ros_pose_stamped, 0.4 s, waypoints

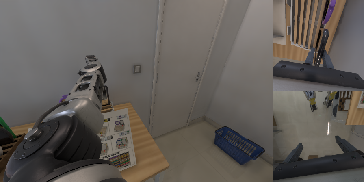R 323 -110 404, 0 0 -100, 0 100 0, 110. L 214 783 284, 1 3 -100, 23 97 3, 26. Base. Head 55 25. Camera 93 75 563, 52 74 -42, 82 -57 0
right_pose: {position: {x: 0.3231, y: -0.1101, z: 0.4041}, orientation: {x: 0.000, y: 1.000, z: 0.001, w: 0.000}}
right_gripper: {position: 0.1100}
left_pose: {position: {x: 0.2138, y: 0.7827, z: 0.2835}, orientation: {x: 0.117, y: 0.993, z: 0.017, w: 0.004}}
left_gripper: {position: 0.0259}
base: {forward: 0.0000, left: 0.0000, turn_left: 0.000}
head: {pan: 0.961, tilt: 0.436}

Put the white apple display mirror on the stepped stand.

right_pose: {position: {x: 0.3233, y: -0.1099, z: 0.4039}, orientation: {x: 0.000, y: 1.000, z: 0.001, w: 0.000}}
left_pose: {position: {x: 0.2137, y: 0.7817, z: 0.3133}, orientation: {x: 0.117, y: 0.993, z: 0.026, w: 0.001}}
